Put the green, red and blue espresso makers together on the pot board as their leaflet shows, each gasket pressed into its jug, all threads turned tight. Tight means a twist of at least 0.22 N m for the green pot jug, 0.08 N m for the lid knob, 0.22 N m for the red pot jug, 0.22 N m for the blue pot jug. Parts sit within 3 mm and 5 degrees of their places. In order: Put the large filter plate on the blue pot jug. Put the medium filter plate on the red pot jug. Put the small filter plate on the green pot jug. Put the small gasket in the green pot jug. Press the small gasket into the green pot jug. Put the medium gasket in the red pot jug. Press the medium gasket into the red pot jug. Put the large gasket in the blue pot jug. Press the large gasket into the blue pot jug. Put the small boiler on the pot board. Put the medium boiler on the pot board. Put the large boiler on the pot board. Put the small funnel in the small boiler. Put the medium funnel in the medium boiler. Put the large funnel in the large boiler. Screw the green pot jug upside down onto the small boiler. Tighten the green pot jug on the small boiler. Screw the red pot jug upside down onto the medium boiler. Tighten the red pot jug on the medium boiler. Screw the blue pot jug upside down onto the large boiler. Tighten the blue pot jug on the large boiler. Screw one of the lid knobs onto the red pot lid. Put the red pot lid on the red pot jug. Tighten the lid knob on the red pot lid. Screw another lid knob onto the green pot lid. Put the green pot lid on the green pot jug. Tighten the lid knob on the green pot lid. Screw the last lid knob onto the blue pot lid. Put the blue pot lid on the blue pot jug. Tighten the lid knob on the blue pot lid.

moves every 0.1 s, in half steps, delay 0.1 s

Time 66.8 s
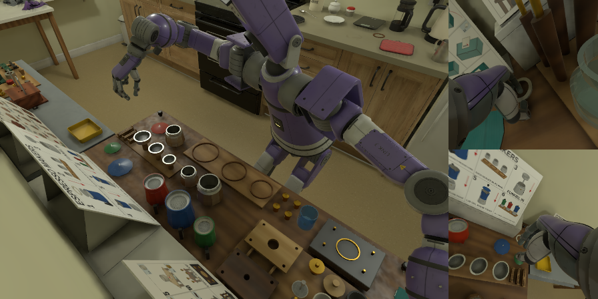C544 R418631459500600500419500442016t515531624i524562625m506562625r490540566e461609540 L584707264500600500567500574010t517471606i518435608m506457574r490460566e613620341

hold
hold
Lt500495500i500505500
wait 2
Li501505500
Li501505500
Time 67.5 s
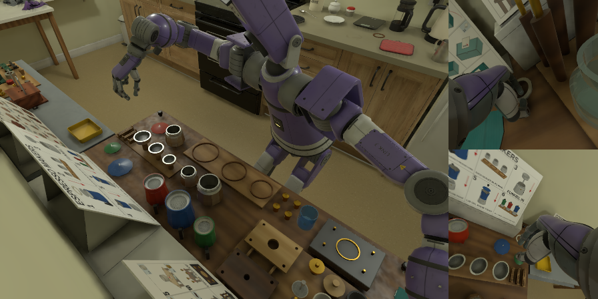C544 R418631459500600500419500442016t515531624i524562625m506562625r490540566e461609540 L584707264500600500567500574003t517466606i518439608m506457574r490460566e613620341

Lt500499500i501505500
Lt500498500i500505500
Lt500497501i500505500
Lt500497501
Lt501499499i501502498r500500499
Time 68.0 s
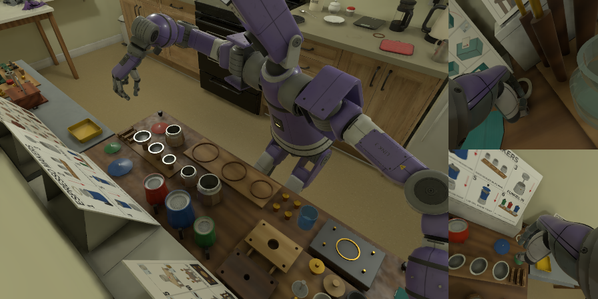C544 R418631459500600500419500442016t515531624i524562625m506562625r490540566e461609540 L583707264500600500567500574000t517465607i519445609m506457574r490460566e614620341

Lt501497497i501504497m500500497r500500497
L500504500
Lt500495498i500505498m500500497r500500497
Lt500495498m500500497r500500497
Li501505498m500500497
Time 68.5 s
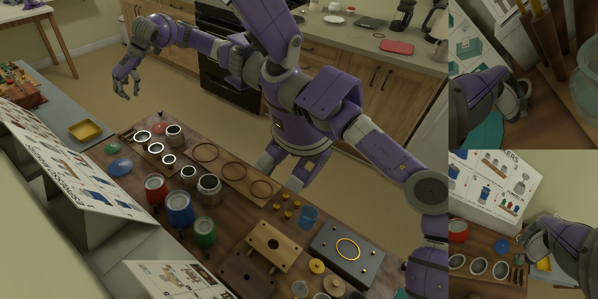C544 R418631459500600500419500442016t515531624i524562625m506562625r490540566e461609540 L583707264500600500567500574000t517465606i519446608m506457571r490460563e613620341

Lm500500497r500500497
hold
Lm500500497r500499497
hold
hold
L500474500m500499499r500499499
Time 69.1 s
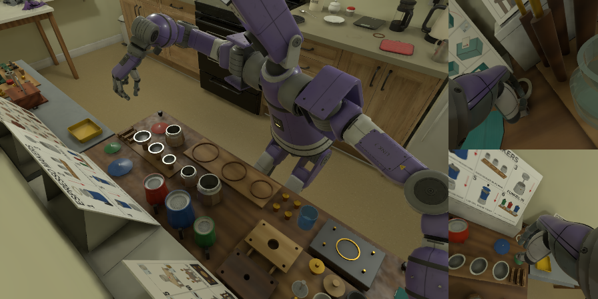C544 R418631459500600500419500442016t515531624i524562625m506562625r490540566e461609540 L584707264500600500567500574000t517465607i519446608m506457566r490459558e613620341

L500444500
L500412500
L500394500
L500384500
L500382500
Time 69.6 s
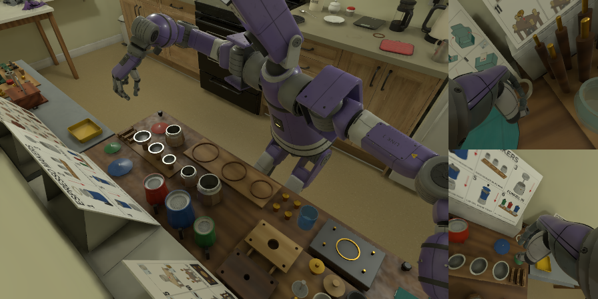C544 R418631459500600500419500442016t515531624i524562625m506562625r490540566e461609540 L583693264500600500567500574000t517465607i519446609m506456565r490458557e620612345

L494386504
L485394514
L460424541503500499500
L433458568e525480526
L421484578503500499500e518480521
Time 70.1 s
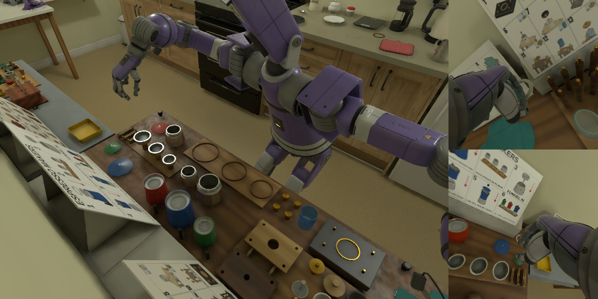C544 R418631459500600500419500442016t515531624i524562625m506562625r490540566e461609540 L579661268501600500567500574000t517465607i519446609m506456565r490458557e627604351

L421494580e509484512
L417500585504500499500
L417498583504500499500
L417500583
L415500584504500499500
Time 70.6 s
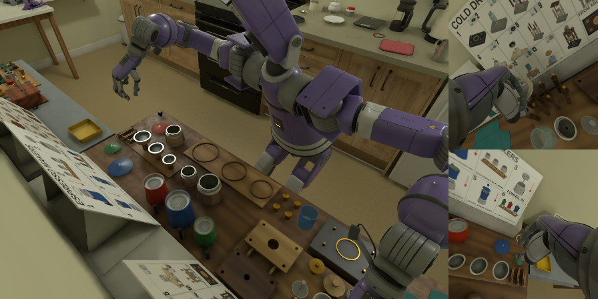C544 R418631459500600500419500442016t515531624i524562625m506562625r490540566e461609540 L557659290502600502567497575000t517465607i519446609m506456565r490458557e630600354

L418500581
L417502583503500499500
L417506583503500497500
L417508583
L417510583503500499500
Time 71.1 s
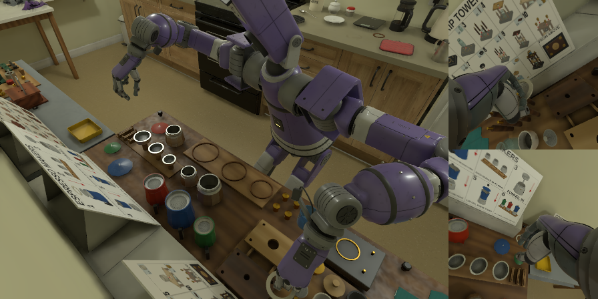C544 R418631459500600500419500442016t515531624i524562625m506562625r490540566e461609540 L534659314504600504566494575000t517465607i519446609m506456565r490458557e622605347

L417512585504500499500
L417512583e405566456
L417510583503502499500e393560462
L417510583501502496500
L420512582
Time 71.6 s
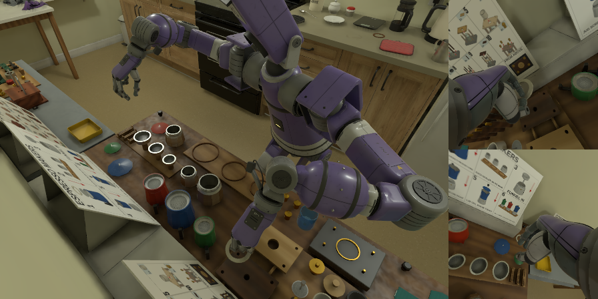C544 R418631459500600500419500442016t515531624i524562625m506562625r490540566e461609540 L512662337505600506567492574000t517465607i519446609m506456565r490458557e599622335

L420512582503500499500
L417510583503500499500
L418510581503500499500e371530518
L417512585503500499500e376508522
L419512584503500499500e386480523
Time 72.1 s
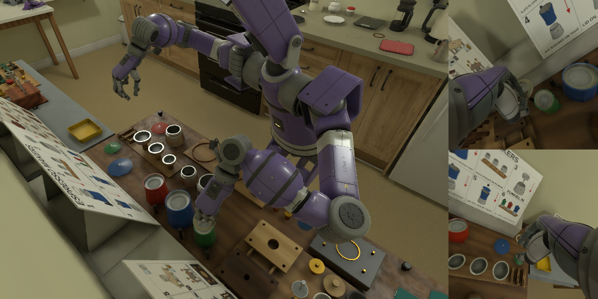C544 R418631459500600500419500442016t515531624i524562625m506562625r490540566e461609540 L489665360507599508566489574000t517465607i519446609m506456565r490458557e563635334

L420510582e390464529
L421510580503500499500e394470541
L419510584e397474550
L419510584503502499500e402476561
L420512582e410488568
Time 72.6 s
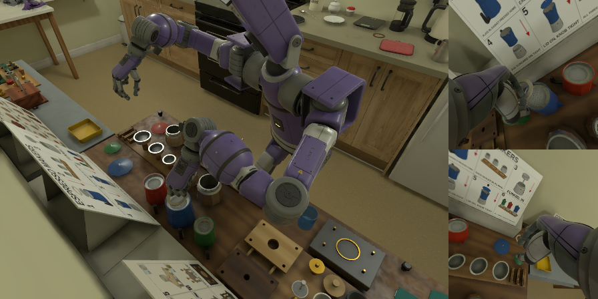C544 R418631459500600500419500442016t515531624i524562625m506562625r490540566e461609540 L469668380509599510566487574000t517465607i519446609m506456565r490458557e533628344

L420516582503500499500e420500576
L421520580e426504582
L440522561502500501500
L460520541
L480512520
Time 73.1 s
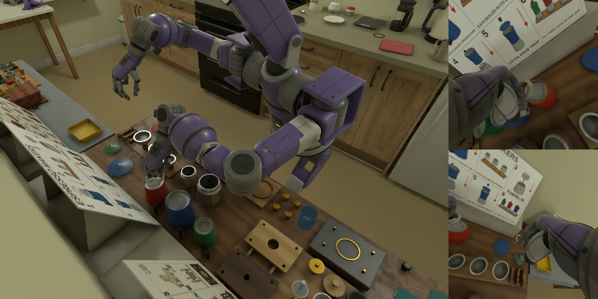C544 R418631459500600500419500442016t515531624i524562625m506562625r490540566e461609540 L447672403511599511566484574000t517465607i519446609m506456565r490458557e511627364

hold
hold
hold
hold
L502520505499498510500
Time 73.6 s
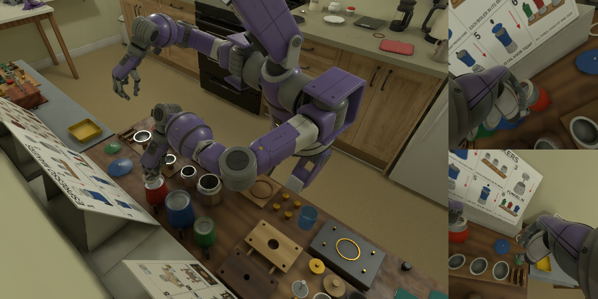C544 R418631459500600500419500442016t515531624i524562625m506562625r490540566e461609540 L443674407511599512566484574000t517465607i519446609m506456565r490458557e510628367

L505540510498498518500
L506540508499500515500
L501530503
L497520497
L495516496
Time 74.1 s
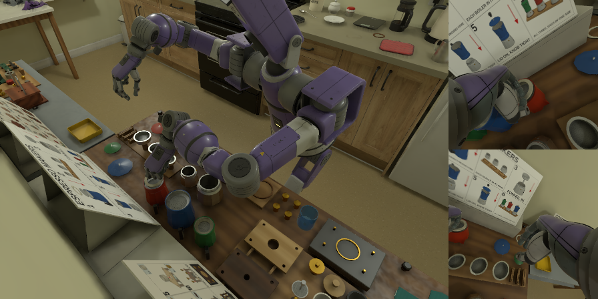C544 R418631459500600500419500442016t515531624i524562625m506562625r490540566e461609540 L444681408501599511566491574000t517465607i519446609m506456565r490458557e512634366

L497510497
L499504497
hold
hold
hold
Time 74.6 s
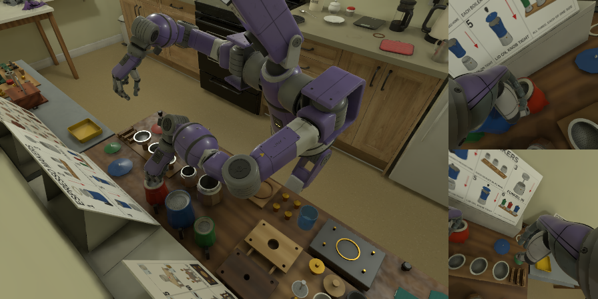C544 R418631459500600500419500442016t515531624i524562625m506562625r490540566e461609540 L443684407501599511566491574000t517465607i519446609m506456565r490458557e512635366

Lt500497499i500502499
Lt500501500i500501500
Li500499500
Lt500502500i500498500
Lt500503500i500497500
Lt500505500i499491499m500501503r500501504
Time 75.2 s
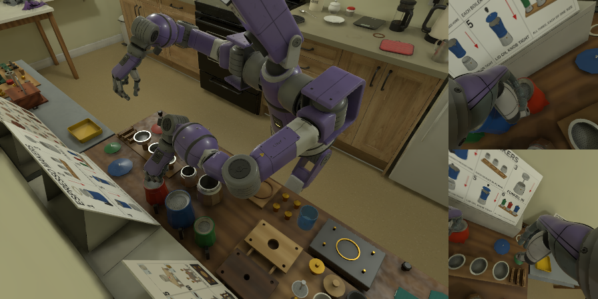C544 R418631459500600500419500442016t515531624i524562625m506562625r490540566e461609540 L443684407501599511566491574001t517467607i519445609m506456565r490458557e512635366

Lt500503500m500500506r500501505
Lt500500499m500501507r500501506
Lt500499500m500500506r500501505
hold
L500494500i500501500m500500502r500500502
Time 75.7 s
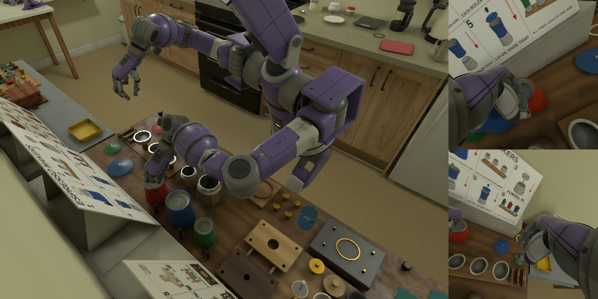C544 R418631459500600500419500442016t515531624i524562625m506562625r490540566e461609540 L443684407501599511566491574007t517469606i518437608m506457573r490460564e512635366

L498482499498500499500r500500501
L492472493494500500500e491476501
L484470486489500502500e488470504
L481474481487500502500
L485480484489500502500
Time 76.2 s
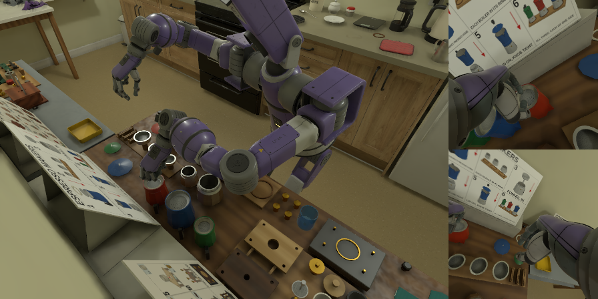C544 R418631459500600500419500442016t515531624i524562625m506562625r490540566e461609540 L441679405501600506567495574007t517469607i518437608m506457574r490460566e511631367

L491488490491500501500
hold
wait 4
Lt500500501i500499502m500500501
Lt501507509i499490511m499499512
Lt501522517i500476517m498488533
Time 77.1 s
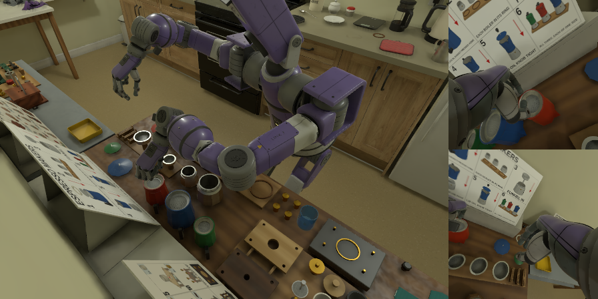C544 R418631459500600500419500442016t515531624i524562625m506562625r490540566e461609540 L439676403500600500567500575007t517469607i518437608m506457574r490460566e509628368

Lt499536515i501466514m499458547
Lt500535508i504468505m500445539
Lt498522500i506481499m502450518
Lt498510498m502472502
Lm501488499
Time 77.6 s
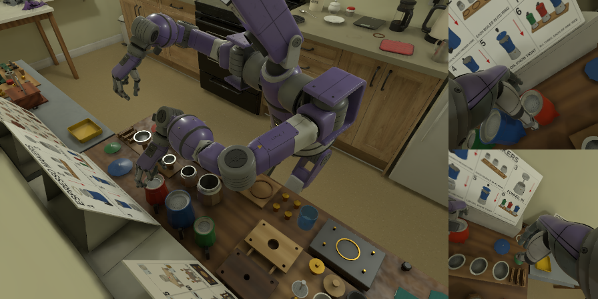C544 R418631459500600500419500442016t515531624i524562625m506562625r490540566e461609540 L439676403500600500566500575094t517510624i521396625m505405627r490460566e509628368

Lt499501500
Lt500494501i501506501m500503500
L500506500t500488501i500512501m500510500
L500512500t500487501i500515501m500512500
L498512499t500489501i500512500m500512500
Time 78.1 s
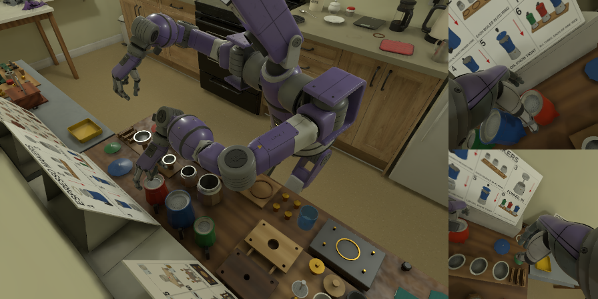C544 R418631459500600500419500442016t515531624i524562625m506562625r490540566e461609540 L439677403500600500566500575093t515508624i524401625m506398625r490460566e509628368

L497510501i500512500m500512500
Lt500496498i500512500m500512500
Lt500492499i500512500m500512500
Lt500490500i500512500m500512500
Lt500488500i500505500m500512500
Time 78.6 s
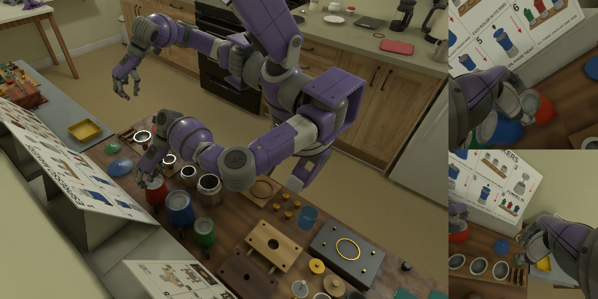C544 R418631459500600500419500442016t515531624i524562625m506562625r490540566e461609540 L438679403500600500567500575059t515494624i523421625m506417625r490460566e509630368

Lt500489500i500505500m500505500
Lt500490500m500504500
Lt500492499i500507499m500506498r500500499
Lt499500500i500501500m500502500r500500501
Lt500497500i500502500m500502500r500500501
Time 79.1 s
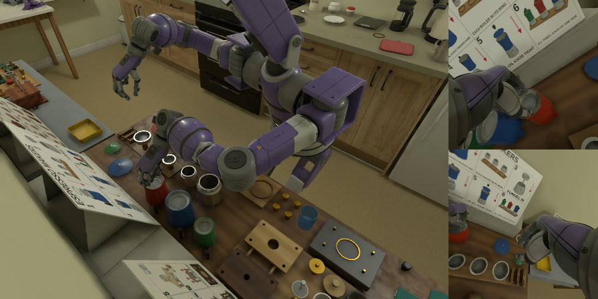C544 R418631459500600500419500442016t515531624i524562625m506562625r490540566e461609540 L438679403500600500567500575036t515479624i524429625m506428625r490460566e509630368

Lt500500501i500497501m500498501r500500501
Lt500499500i500498500
hold
hold
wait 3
L503508499
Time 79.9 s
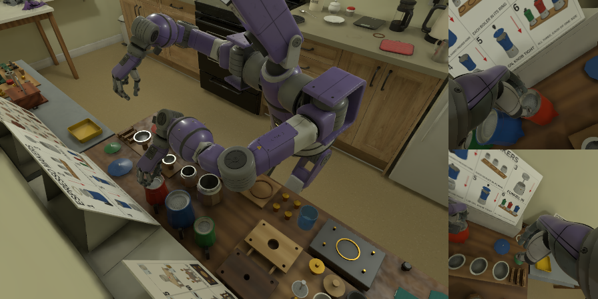C544 R418631459500600500419500442016t515531624i524562625m506562625r490540566e461609540 L438679403500600500566500575033t515477624i524429625m506429625r490460566e509630368

L503520499
L500524500
L499520502
L500514500
L500518500
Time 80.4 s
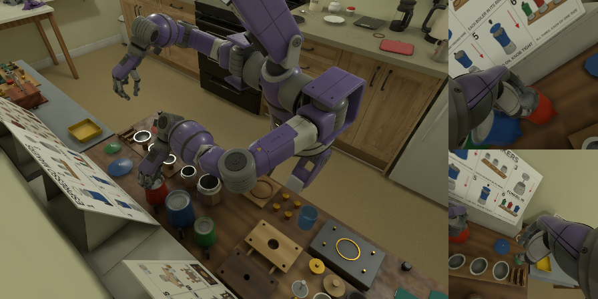C544 R418631459500600500419500442016t515531624i524562625m506562625r490540566e461609540 L439682403500600500566500575032t515477624i523429625m506430625r490460566e510632368

L500520500
L500522500
Lm500498501
L501522498501500498500t502500501
L501524498i501500501m500497501
hold
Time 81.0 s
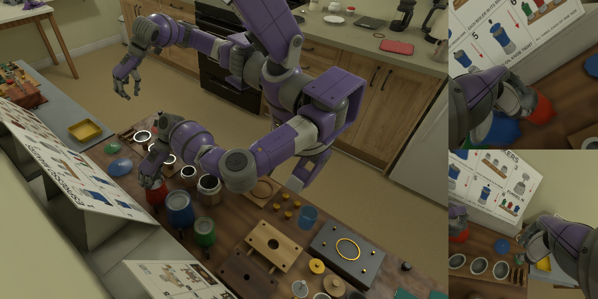C544 R418631459500600500419500442016t515531624i524562625m506562625r490540566e461609540 L439683403499600500567500575032t514477624i523430625m506431625r490460566e510632368

Lt503500501
Lm500496501
hold
L498504499500500500500t502494499i500503499m500501500
L500506500501500498500t503481495i499509498m500507498r500500497
L500504500t503471490i498515496m499513495
L502492501t502474491i499513497m499512496r500500497
L502476501t498513504i501495502m500496503r500500502
